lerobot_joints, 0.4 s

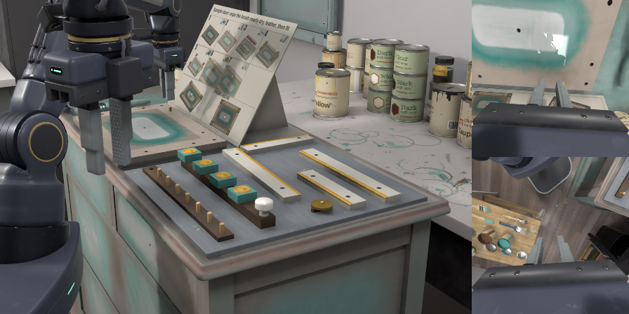R joints -12 2 13 92 -19 95 55, 353 -183 237, -1 0 -100, 50 86 -1, 26. L joints 58 19 -19 68 1 74 -40, 195 692 77, 0 1 -100, -58 82 1, 20. Torso joints 572. Base. Camera 587 -814 480, -14 93 -35, 99 14 -1
{"right_j1.pos": -12.0, "right_j2.pos": 1.9, "right_j3.pos": 13.2, "right_j4.pos": 91.5, "right_j5.pos": -18.6, "right_j6.pos": 95.5, "right_j7.pos": 55.1, "right_grip.pos": 24, "left_j1.pos": 58.2, "left_j2.pos": 18.7, "left_j3.pos": -18.9, "left_j4.pos": 68.1, "left_j5.pos": 0.9, "left_j6.pos": 74.2, "left_j7.pos": -39.9, "left_grip.pos": 18, "t1.pos": 572.4, "forward.pos": 0.0, "left.pos": 0.0, "turn_left.pos": 0.0}

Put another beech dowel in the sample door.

{"right_j1.pos": -12.1, "right_j2.pos": 1.9, "right_j3.pos": 13.2, "right_j4.pos": 91.5, "right_j5.pos": -18.6, "right_j6.pos": 95.5, "right_j7.pos": 55.2, "right_grip.pos": 24, "left_j1.pos": 47.6, "left_j2.pos": 5.1, "left_j3.pos": -17.3, "left_j4.pos": 89.8, "left_j5.pos": -7.7, "left_j6.pos": 67.0, "left_j7.pos": -27.3, "left_grip.pos": 22, "t1.pos": 572.4, "forward.pos": 0.0, "left.pos": -0.1, "turn_left.pos": 0.0}
